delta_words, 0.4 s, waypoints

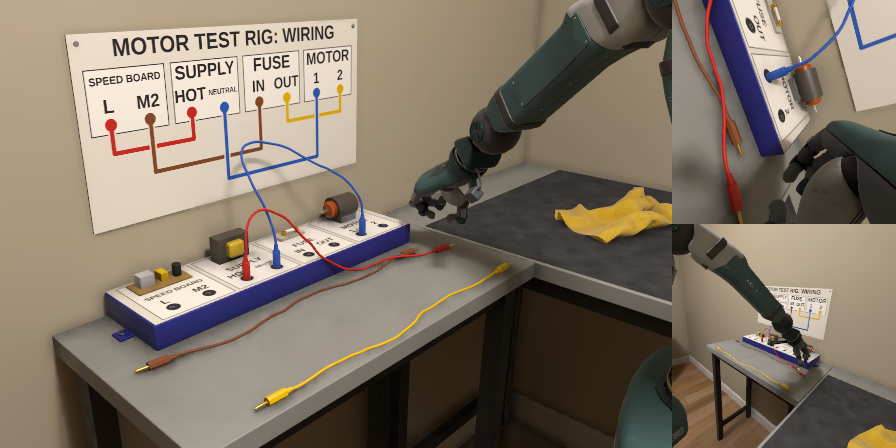R 192 400 1083, 25 90 35, -83 0 56, 12, tips 17 28 106, 17 66 108, 7 44 74. Base. Camera 459, 0 35 94, 100 0 0

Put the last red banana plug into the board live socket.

R left 1 down 64 near 4 tipnear 2 cw 2 tipleft 2 close 1t500501500i500500500m500500500 B500500500
